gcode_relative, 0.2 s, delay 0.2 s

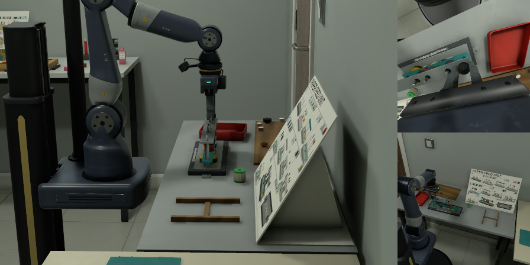R 371 6 105, 0 0 -100, 6 100 0, 27. Base. Camera 464 -1880 570, -7 96 -27, 100 6 -2

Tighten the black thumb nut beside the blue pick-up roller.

G91 G1 X-0.2 Y0.3 Z-1.1 A0.1 B-0.6 C-23.4 S0.0
